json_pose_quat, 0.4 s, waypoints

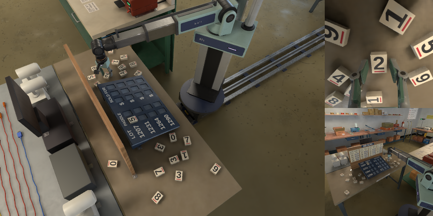R 594 -551 25, 0 0 -100, 26 -96 0, 46. Base. Camera 1271 192 1100, -47 -23 -85, -44 90 0
{"arm": {"position": [0.594, -0.551, 0.025], "rotation": [0.002, -0.991, -0.132, -0.001], "gripper": 0.046}, "base": [0.000, 0.000, 0.000]}

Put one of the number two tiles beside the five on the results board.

{"arm": {"position": [0.595, -0.551, 0.022], "gripper": 0.006}}
